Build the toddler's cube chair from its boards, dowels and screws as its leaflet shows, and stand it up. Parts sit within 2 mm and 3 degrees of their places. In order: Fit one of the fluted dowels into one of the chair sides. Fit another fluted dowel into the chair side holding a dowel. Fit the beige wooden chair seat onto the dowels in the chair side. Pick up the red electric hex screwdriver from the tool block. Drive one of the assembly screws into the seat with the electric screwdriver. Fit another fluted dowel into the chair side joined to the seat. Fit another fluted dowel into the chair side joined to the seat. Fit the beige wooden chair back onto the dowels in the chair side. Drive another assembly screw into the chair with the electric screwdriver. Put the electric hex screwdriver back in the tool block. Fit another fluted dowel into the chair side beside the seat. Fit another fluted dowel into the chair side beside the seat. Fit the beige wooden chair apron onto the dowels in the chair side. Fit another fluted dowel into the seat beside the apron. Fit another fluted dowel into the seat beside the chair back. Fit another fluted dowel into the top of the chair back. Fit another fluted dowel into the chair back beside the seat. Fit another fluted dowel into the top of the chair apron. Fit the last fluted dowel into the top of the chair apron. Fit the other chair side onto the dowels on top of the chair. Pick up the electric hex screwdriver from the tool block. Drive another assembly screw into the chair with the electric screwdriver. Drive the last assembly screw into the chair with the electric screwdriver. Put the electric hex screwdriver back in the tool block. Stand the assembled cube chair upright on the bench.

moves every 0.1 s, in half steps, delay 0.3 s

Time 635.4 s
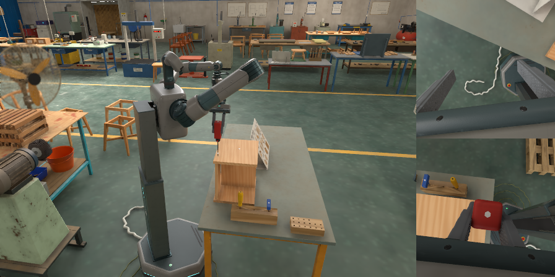C526 R513691646490586451402500520042e555589615 L517693818500600500537500407128e435633835

R498516495
R498516495
R498516495
R498516495
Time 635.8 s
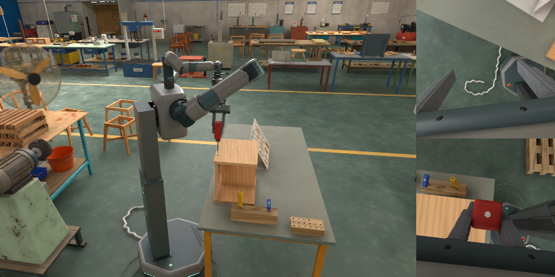C526 R513691646490586451402500520042e555590616 L517693818500600500537500407128e435633835

R498516495
R498516495
R498516495
R498516495
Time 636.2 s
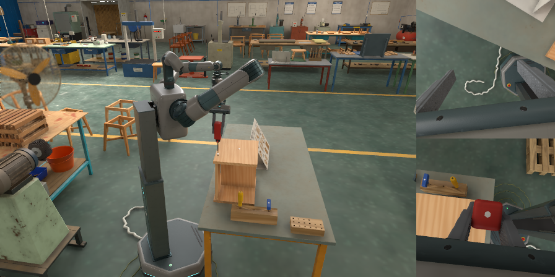C526 R513692646490586451402500520042e556590616 L517693818500600500537500407128e435633835

R498516495
R498516495
R498518495
hold
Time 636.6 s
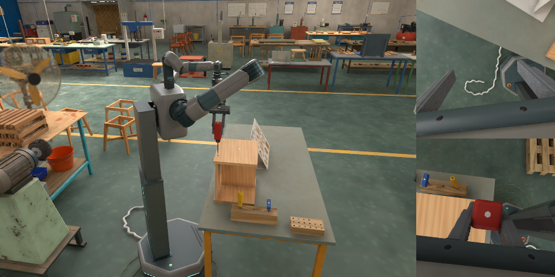C526 R513693646490586451402500520042e556590616 L517693818500600500537500407128e435633835

R498518495
hold
R498518495
R498518495
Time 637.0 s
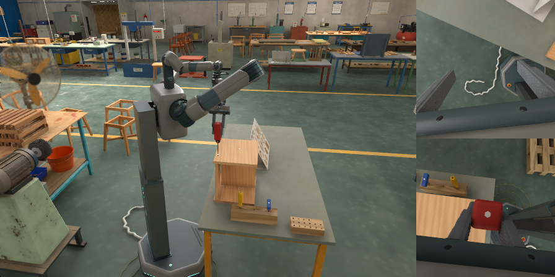C526 R513693646491586450402500519042e556591617 L517692818500600500537500407128e435633835

R498518495
R498518495
R498518495
R498518495
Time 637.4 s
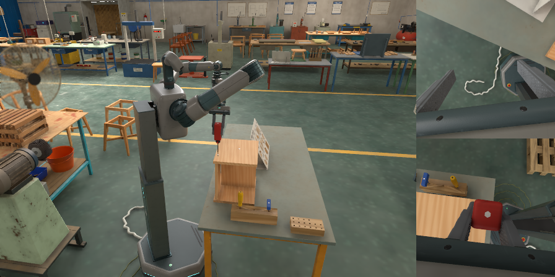C526 R513694646491586450402500519042e556591617 L517692818500600500537500407128e435633835

R499520493
hold
R498520495
R497520494
